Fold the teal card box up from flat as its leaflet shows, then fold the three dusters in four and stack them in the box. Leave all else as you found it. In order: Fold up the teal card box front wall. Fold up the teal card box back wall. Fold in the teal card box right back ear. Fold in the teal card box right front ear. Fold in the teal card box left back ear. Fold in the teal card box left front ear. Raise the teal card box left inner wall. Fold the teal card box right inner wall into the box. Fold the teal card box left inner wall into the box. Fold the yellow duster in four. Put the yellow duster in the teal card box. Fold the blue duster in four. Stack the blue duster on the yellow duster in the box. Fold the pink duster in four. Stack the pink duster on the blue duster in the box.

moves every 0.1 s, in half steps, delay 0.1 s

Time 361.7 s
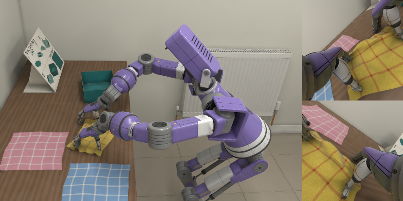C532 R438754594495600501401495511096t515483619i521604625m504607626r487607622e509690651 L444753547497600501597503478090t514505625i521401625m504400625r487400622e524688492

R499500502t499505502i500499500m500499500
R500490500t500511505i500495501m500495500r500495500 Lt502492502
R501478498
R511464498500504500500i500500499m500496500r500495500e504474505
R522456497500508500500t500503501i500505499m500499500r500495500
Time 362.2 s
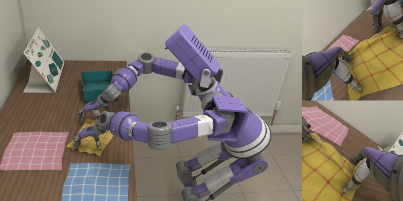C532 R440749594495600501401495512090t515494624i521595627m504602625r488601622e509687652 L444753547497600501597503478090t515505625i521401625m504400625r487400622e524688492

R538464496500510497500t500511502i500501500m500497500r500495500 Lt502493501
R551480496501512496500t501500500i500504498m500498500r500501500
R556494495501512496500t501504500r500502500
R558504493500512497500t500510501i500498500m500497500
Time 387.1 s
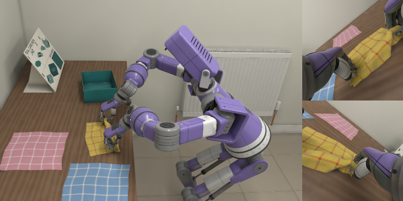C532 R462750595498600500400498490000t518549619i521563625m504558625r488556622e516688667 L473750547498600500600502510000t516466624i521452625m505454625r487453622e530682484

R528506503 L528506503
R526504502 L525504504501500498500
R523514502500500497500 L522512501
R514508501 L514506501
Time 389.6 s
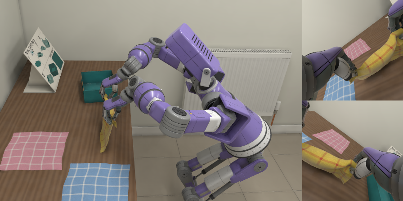C532 R461712595490599499401490491000t518549619i521563625m504558625r488556622e520671668 L469709547490600498599510510000t516466624i521452625m505454625r487453622e536663484

R472478497499500504500 L465470496501500506500
R467484498500500507500e497490490 L461478496501500506500
R458488496500500507500 L454482495499500504500
R451488496 L446484495498500506500
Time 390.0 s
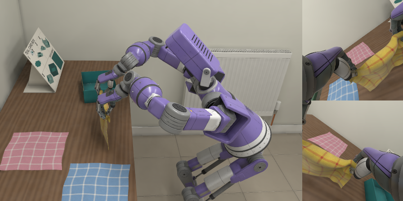C532 R456708595487599499401487491000t518549619i521563625m504558625r488556622e519670666 L462704547487599499599513510000t516466624i521452625m505454625r487453622e535662486

R444492495499500504500 L441486496500500507500
R439492494500500507500 L435488494500500507500
R439494494500500507500 L435490494500500507500e480506527
R438494493500500507500 L432492494500500507500e479504532
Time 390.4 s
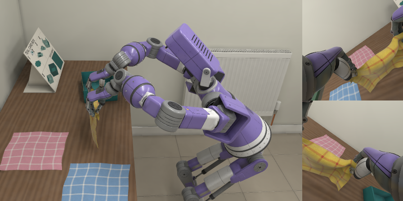C532 R444706594483599498402483491000t518549619i521563625m504558625r488556622e516670661 L450700546483599498598517510000t516466624i521452625m505454625r487453622e531663491

R439498494500500507500 L435496494500500507500e481508528
R439502494498500509500 L436500495500500507500e480512530
R436508495497500510500 L432504494500500510500e479516532
R432514494499500512500 L429508494499500512500
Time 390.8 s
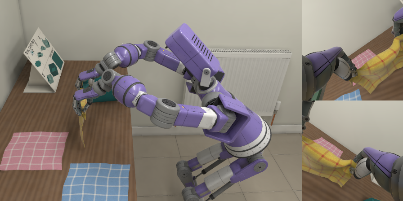C532 R431705592479598498403479491000t518549619i521563625m504558625r488556622e513672654 L436699544479598498597521509000t516466624i521452625m505454625r487453622e527665498

R432522494500500510500 L432512494499500512500
R440526493500500510500 L439514494500500510500
R462528497498500509500e493516482 L462516497498498509500
R490530500 L490522500
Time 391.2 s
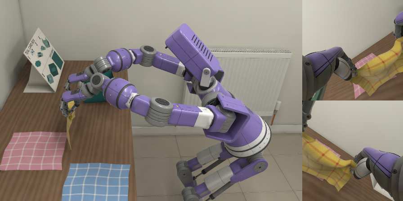C532 R417709591473596498404473491000t518549619i521563625m504558625r488556622e509677646 L422701543473596497596527509000t516466624i521452625m505454625r487453622e522670505

R516538502 L518530503500500503500
R533548502500500500500 L536542502501500498500
R542550504501500496500 L548546503501500496500e517500460
R545546504 L552546504501500496500
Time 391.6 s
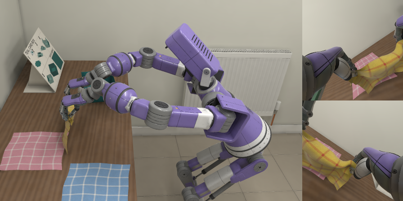C532 R418717591471596497405471491000t518549619i521563625m504558625r488556622e509680649 L423708543471596497595529510000t516466624i521452625m505454625r487453622e522672502

R542540504499500494500 L549542504502500494500
R539538504500500493500e506504519 L545544504500500493500
R536538505500500493500 L542544504500500493500
R535536504500500493500 L544542505500500493500
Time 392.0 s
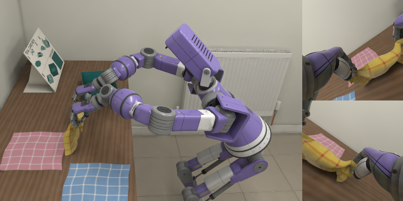C532 R427726592474597497404474491000t518549619i521563625m504558625r488556622e511682655 L434717544474597497596526510000t516466624i521452625m505454625r487453622e525673495

R535534504500500493500 L544540505500500493500
R535532504500500493500 L545542504500500493500
R535532504500500493500 L543544502500500493500
R535530504502500494500 L543542502500500493500e507504488
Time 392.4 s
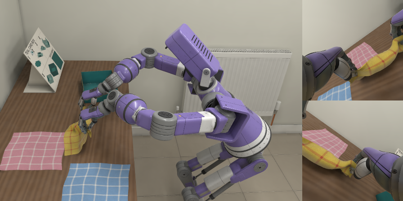C532 R436734593479598497403479491000t518549619i521563625m504558625r488556622e513685660 L444727545479598498597521510000t516466624i521452625m505454625r487453622e527677490

R534532501500500493500 L542542504500500493500
R535530504502500491500 L542540504502500491500
R535532504503500490500 L542544504500500490500
R536530502502500491500e504504508 L542540504500500490500
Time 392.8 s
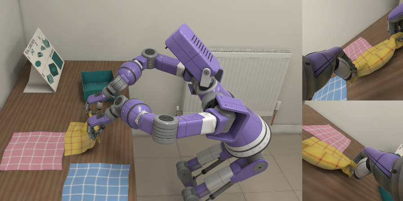C532 R443740594484599498402484491000t518549619i521563625m504558625r488556622e514687662 L454736546485599498598515510000t516466624i521452625m505454625r487453622e528679487

R538530503500500490500e504504508 L542542504501500488500
R536528505500500490500e504504508 L542542504501500488500
R536530505501500488500e504506508 L542544504501500488500
R536528502502500487500e502504504 L542542504501500488500
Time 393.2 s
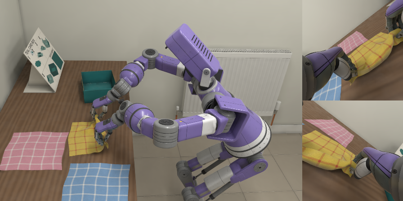C532 R450746594490600499401490491000t518549619i521563625m504558625r488556622e514688664 L462744547491600499599509510000t516466624i521452625m505454625r487453622e529681486

R529520502501500488500 L533532502502500491500
R522514501500500493500 L523522502500500493500
R512508501499500494500 L512514501
R504504501500500497500 L506506502
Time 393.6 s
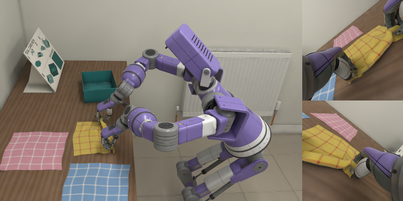C532 R457751595498600500400498491000t518549619i521563625m504558625r488556622e515689665 L469751547498600500599502510000t516466624i521452625m505454625r487453622e529683485

hold
hold
R500506500 L498504499501500498500
R500512500 L498508499
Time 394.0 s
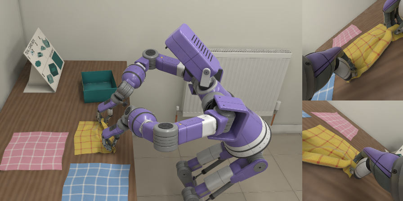C532 R458751595499600500400499491000t518549619i521563625m504558625r488556622e515689665 L470751547498600499599502510000t516466624i521452625m505454625r487453622e529684485

R498512499 L500510500
R500508500 L500508500
R500506500 L500506500
hold
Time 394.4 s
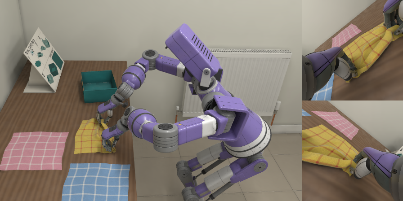C532 R457753595499600500400499491000t518549619i521563625m504558625r488556622e515690665 L470753547499600500599501510000t516466624i521452625m505454625r487453622e529685485

hold
R500500500 L500500500
hold
hold
hold
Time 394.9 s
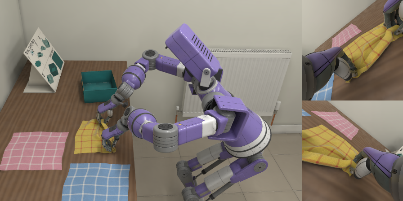C532 R457753595499600500400499491000t518549619i521563625m504558625r488556622e515690665 L470753547499600500599501510000t516466624i521452625m505454625r487453622e529685485

hold
Rt499507498i499490497m500499499r499507502 Lt501476491i499510495m499501499r499493501
Rt497477507i499514503m500521503r499527504 Lt499504501i501482504m498476504r498474503
Rt497452507i500537501m500542502r500541501 Lt499530501i500460502m499453502r499459501
Rt498445503i500539499m501538501r501538497 Lt499538501i500459500m501460500r500464499
Rt500461497i500533494m501529498r501525496 L498504499t499532499i498469496m502471497r502480498
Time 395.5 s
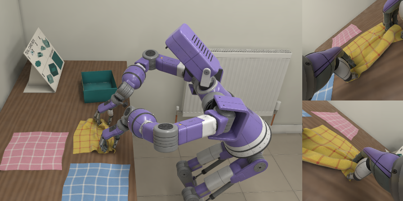C532 R458752595499600500400499491072t515508627i521595627m504594628r487595624e515690665 L470752547499600500599501510057t515488626i522418628m504416627r486414624e529685485

Rt500473493i500513496m501522494 Li499484497m502479495r502488498
Rt500483494i500503499m500517495 Li500493499m501484496
Rt500495499m500507498 Lt500502500i500498500m500495499r500496499
R498500499t499504502m500495502 Lm499505502
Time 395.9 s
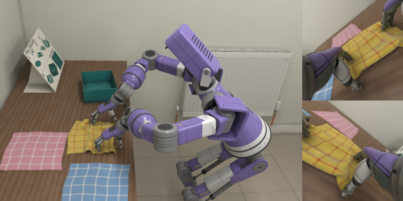C532 R457753595499600500400499491096t516481620i521607624m504616622r488607622e515690665 L469753547499600500599501510090t515503624i521402625m505395623r488403622e529685485

Rm500491503 Li500501500m499507502
L502502501
L504504501
R502500501 L506504502m500501501
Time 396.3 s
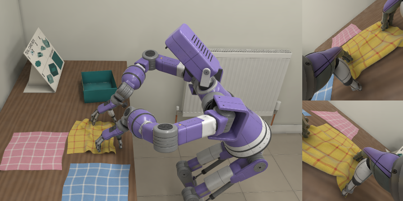C532 R457753595499600500400499491096t515487623i521606624m504608625r488607622e515690665 L470753547499600500599501510086t515504624i521403625m504402625r487403622e529685485

R506502502 L507502500
R508504503 L507502500
R506504502 L506502499m500503500
R506502502m499498500 L504502501
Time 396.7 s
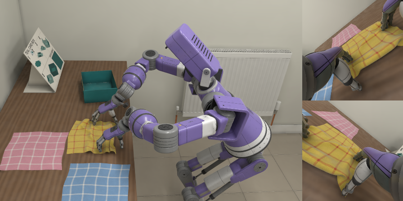C532 R458753595499600499400498491096t515487623i521606624m504608625r488607622e515690665 L471753548499600500599501510087t515504624i521403625m504401625r487403622e529685484

R507502500 L506502502m499503500
R507502500m499497500 L506502502
R506502499 L507502500
R504502501t501500500m500498501 L506502499m500502501
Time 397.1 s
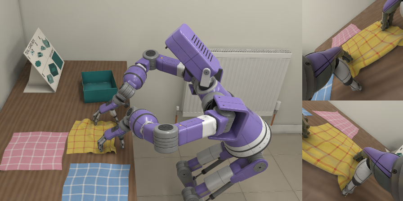C532 R460753595499600500400499491096t515488623i521606624m503607625r488607622e515690666 L472753548499600500599501510086t515504624i521403625m503403625r487403622e530685484

R506502502 L506502499
R507502500m501498501 L504502501
R507502500 L506502502m501503501
R506502499t500501500 L507502500
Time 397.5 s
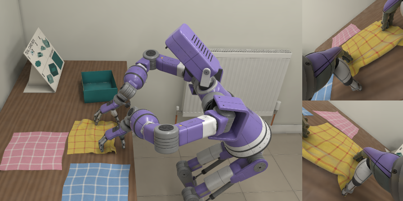C532 R461753595498600500400498491096t516488623i521606624m504607625r488607622e516690667 L473753548498600500599502510086t515504624i521403625m504402626r487403622e530685484

R506502499m500497501 L507504500
R507504500 L507504500m500503500
R507504500t500501500
R506504502 L504504501
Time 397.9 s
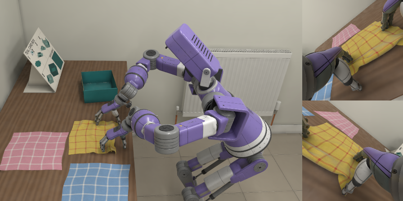C532 R462753595498600500400498491096t515489623i521606624m504607625r488607622e516690667 L475753548498600500599502510086t515504624i521403625m504403626r487403622e530685483

R506504502t500501500 L506504502
R507504500t500501500 L507504500
R507504500t500501500 L507504500
R506504502t500502500m500496500 L507504500
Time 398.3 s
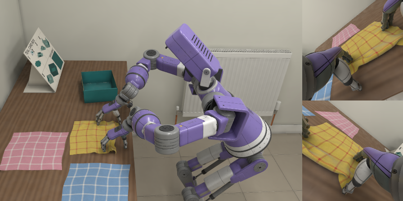C532 R463753595498600500400498491096t516491623i521606624m504607625r488607622e516690667 L476753548498600500599502510086t515504624i521403625m504403625r487403622e530685483

R506504502 L507504500
R507504500 L506504499500500497500
R507504500 L504504501
R507504500 L506504502
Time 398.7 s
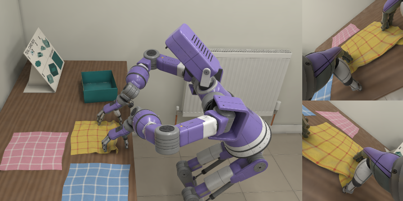C532 R465753596498600500400498491096t516492623i521606624m504605625r488607622e517690668 L477753548499600499599501510086t515504624i521403625m504403625r487403622e531685483

R506504502m501498501 L507504500
R506504502 L507504500
R507504500 L506504499
R507504500m500498501 L504504501
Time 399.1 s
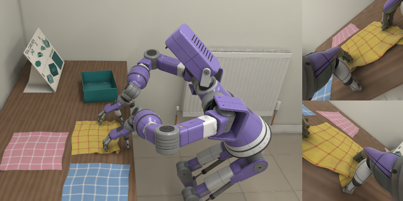C532 R466753596498600500400498491096t516492623i521606624m505606625r488607622e517691669 L478753548499600499599501510086t515504624i521403625m504403625r487403622e531685483

R507504500
R507504500
R507504500
R506504502
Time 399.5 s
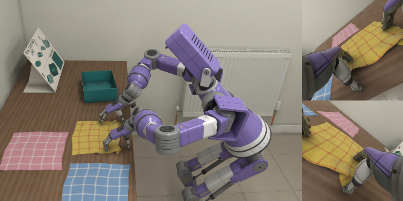C532 R467753596498600500400498491096t516492623i521606624m504607625r488607622e517691669 L478753548499600499599501510086t515504624i521403625m504403625r487403622e531685483

R506504502m499496500
R504504501
hold
hold
Rm500498501
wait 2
Rt501500500
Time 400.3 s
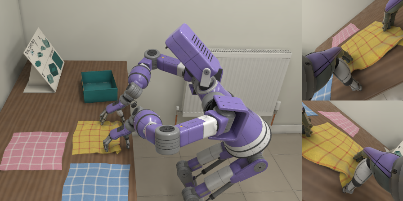C532 R468753596498600500400498491096t516492623i521606624m504606625r488607622e518691669 L478753548499600499599501510086t515504624i521403625m504403625r487403622e531685483

hold
Rt500506503i500494501m500496500r500498500 Lt500498500i500503500m500503500r500501500
R502496501t499511502i500488501m500492500r500492500 L500498500t500495500i500506500m500505500r500504500
R500486500t499508501i500485501m500488500r500489500e500484500 L500488500t500495500m500505500
R497476500t500510499i500493500m500488500r500489500 L496480499t500495500i500506500m500505500r500504500e502482501
R496470499t500501499i500494500m500495500r500490500 L494476498t500495500m500505500r500504500
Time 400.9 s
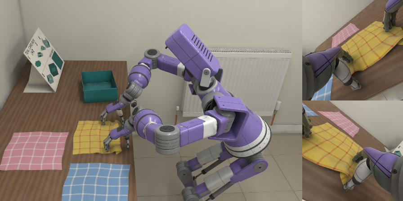C532 R468751596499600500400499491077t515502625i521592625m504596625r488597622e518688669 L479752548499600499600501510075t515499624i521409625m504408625r487406622e531684483

R490474500t500503500i500497500m500495500r500496500 L486478499t500493500i500505500m500502500r500508500
R483486500t500510500i500493500r500494500 L477486498t500499500i500501500m500501500r500501500
R473490500t500502500i500499500m500499500r500499500 L465490496501502498500t500501500i500499500m500501500r500501500
R468494499501500498500m500499500r500499500 L459494494t500501500
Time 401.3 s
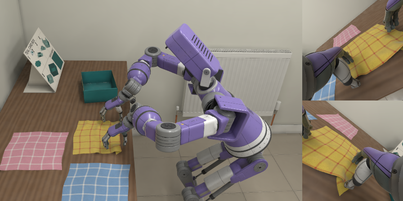C532 R466747596499600500400499491063t515509625i521586625m504589625r488589622e517687669 L475748548500600500600500510067t515494624i521413625m504411625r487411622e531682483

R467496498 L454496495
R467498498 L455498496
R467502498 L458502496e490500513
R468506496 L459506494e490502513
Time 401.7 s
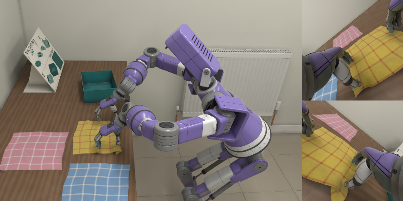C532 R460746596500600500400500491067t515506624i521587625m504589625r488589622e516687666 L467747547501600500600499509068t515494624i521412625m504412625r487411622e529683485

R470510497 L462508497e490506513
R474514498 L470510497e492508511
R483518500 L480516500e494510508
R490520500 L490518500e495508506
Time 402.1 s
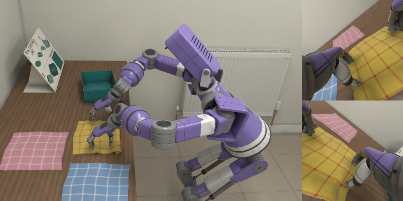C532 R453749595500600500400500491067t515506624i521588625m504589625r488589622e514689663 L458749546501600500600499509068t515494624i521412625m504412625r487411622e527684489

R496512499 L496510499
hold
hold
hold
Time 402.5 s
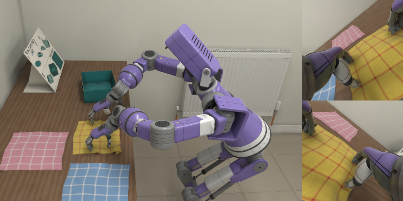C532 R452751595500600500400500491067t515506624i521588625m504589625r488589622e514689663 L458751546500600500600500509068t515494624i521412625m504412625r487411622e526685489

R502502501 L500504500
R506510502 L500510500
R507514500 L500514500
R504512501 L500512500
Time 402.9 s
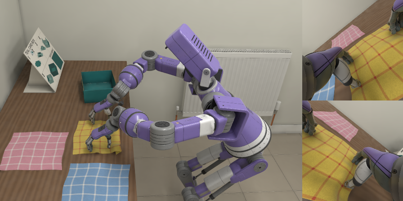C532 R453752595500600500400500491067t515506624i521588625m504589625r488589622e514690663 L458753546500600500600500509068t515494624i521412625m504412625r487411622e526686489

R502508501 L500510500
R500508500 L503510500
R500510500m500499500
hold
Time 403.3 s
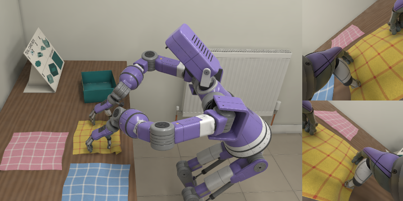C532 R453753595499600500400499491067t515506624i521588625m504589625r488589622e514691663 L458753546499600500600501509067t515494624i521412625m504412625r487411622e526686489

Lm500500501
hold
Lt500501500
Rt500505500i500495500m500495500r500496500 Lt500495500i500506500m500505501r500505500
Rt500511500i500489500m500489500r500490500 Lt500489500i500511500m500511500r500510500
Rt500512500i500488500m500488500r500488500 Lt500488500i500512500m500512500r500512500
R500508500t500512500i500489500m500488500r500488500 Lt500489500i500511500m500512500r500511500
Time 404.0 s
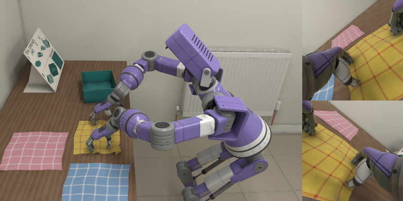C532 R453753595500600500400500491057t514509624i521580625m504582625r488582622e514691663 L458753546499600500600501509055t515489624i521420625m504418625r487419622e526686489

Rt501511500i500495500m500495500r500495500 Lt500490500i500505500m500505500r500505500
Rt501509500i500497500m500496500r500496500 Lt501497500i500504500m500505500r500504500
R499508502500500500500t501509499i500494499r500494500 Lt501497500
Rt502521495i500486497m500493498r500493500 Lt501500500i500501500m500499500r500503500
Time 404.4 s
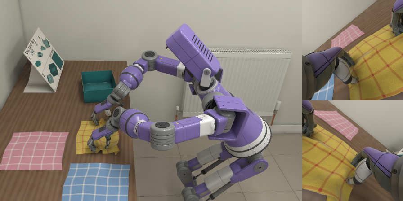C532 R454753595500600500400500491038t514519624i521571625m504573625r488572622e514691663 L458753546500600500600500509040t514482625i521427625m504427625r487428622e526686489

Rt503531491i500481495m501490497r500494500 Lt501488498i500506499m500502500r500504500
Rt502522494i500487497m501491499r500495500 L500508500t502476494i500513497m500506498r500504500
Rt501505499i500495499r500494500 Lt503471492i500516496m500508498
R500506500t500496502i500499501m500497501r500494500 Lt502484496i500511498m500507499r500504500
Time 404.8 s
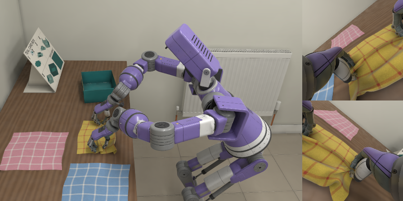C532 R453753595500600500400500491005t516541619i521557622m505564623r488564622e514691663 L458753546500600500600500509010t516461620i521439623m504432623r488432622e526686489

Rt500494503r500494500 L501506498t500499501i500503500m500503501r500505500
R500508500t500493503i500501501m499499501 Lt499507503i500500501r500506500
Rt499494502i500501501r500496500 L501508498t499508503i500499501r500505500
Rt499494502m500499501 Lt499507503i500498502m500500502r500504500
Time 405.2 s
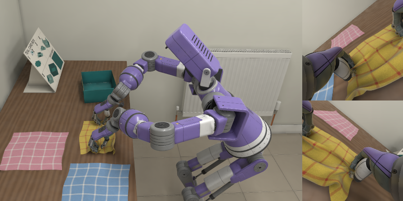C532 R453753595499600500400499491008t516536622i521557623m504562624r488558622e514691663 L458753546499600500600501509009t516462621i521442623m504436623r488438622e526686489

R502510501t499494502i500502501 Lt499506502
Rt499494502i500502501m500500501 L501510498r500502500
R502510501m500500501r500499500 Lt500503501m500501501
Ri500501501 Lt500503501
Li500497501m500500501r500501500
Rm500499501
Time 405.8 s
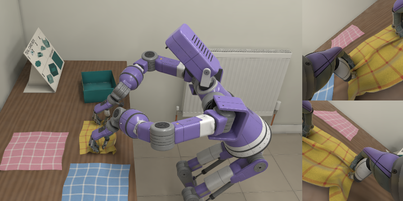C532 R453753595499600500400499491011t515533623i521557625m504561625r488555622e514691663 L457753546499600500600501509013t515467623i521441624m504437624r488442622e526686489

Rr500499500
Rt500502500i500497500m500498500 Lt500497499i500501500m500501500
Rt501513496i500492497m500495498 Lt501487496i500506498m500504499
R502510501t503523491i499486494m500492497 L501510498t503476491i499512496m500507498
Rt503525489i499486494m500491497r500499500 Lt503476490i499513495m500507498r500501500
Rr500498500 Li499513495m500506498r500502500
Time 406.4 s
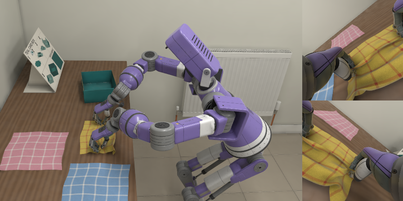C532 R453753595499600500400499491000t515539621i520553623m504555623r488554622e514691663 L458753546500600500600500509001t516459621i520444623m504442623r488442622e526686489

Rt503522490i499486494 Lt503480491m500505499
Rt503523490i499484494m501494498r500497500 Lt503479490i500515494m500505499r500503500
hold
Rt505524489m501494498 Lt503478490i499516494m501505498r500502500
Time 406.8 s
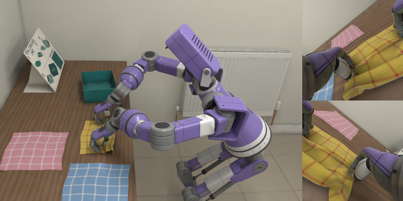C532 R453753595499600500400499491000t513539622i517553624m504554623r488551622e514691663 L458753546500600500600500509000t516458621i521444624m504445623r488445622e526686489

Rt505525489i503483493m500493498r500498500 L500510500i498517494m501505498r500502500
hold
Rt505526488i502482492m500492497 L500510497t503477489i500518493m500505498r500502500
R499500502r500498500 L500502497i501518492m500506498
